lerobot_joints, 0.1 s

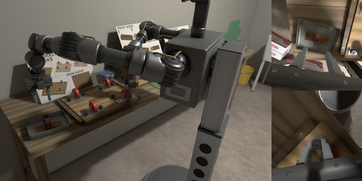R joints 92 6 -111 107 -70 -4 148, 430 -52 42, 0 0 -100, -68 74 0, 25. L joints 106 31 -126 52 -76 28 -98, 642 440 173, 0 0 -100, -47 -88 0, 52. Torso joints 745. Base. Camera -216 1004 751, 44 -76 -48, -85 -52 4
{"right_j1.pos": 91.7, "right_j2.pos": 5.6, "right_j3.pos": -110.8, "right_j4.pos": 106.7, "right_j5.pos": -69.8, "right_j6.pos": -4.0, "right_j7.pos": 147.5, "right_grip.pos": 23, "left_j1.pos": 105.9, "left_j2.pos": 30.9, "left_j3.pos": -126.3, "left_j4.pos": 51.8, "left_j5.pos": -76.2, "left_j6.pos": 27.8, "left_j7.pos": -97.9, "left_grip.pos": 47, "t1.pos": 745.1, "forward.pos": 0.0, "left.pos": 0.0, "turn_left.pos": 0.0}

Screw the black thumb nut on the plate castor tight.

{"right_j1.pos": 91.5, "right_j2.pos": 5.6, "right_j3.pos": -110.2, "right_j4.pos": 106.6, "right_j5.pos": -70.4, "right_j6.pos": -3.9, "right_j7.pos": 152.0, "right_grip.pos": 37, "left_j1.pos": 105.9, "left_j2.pos": 30.9, "left_j3.pos": -126.3, "left_j4.pos": 51.8, "left_j5.pos": -76.1, "left_j6.pos": 27.7, "left_j7.pos": -97.8, "left_grip.pos": 47, "t1.pos": 745.5, "forward.pos": -0.1, "left.pos": 0.0, "turn_left.pos": 0.0}
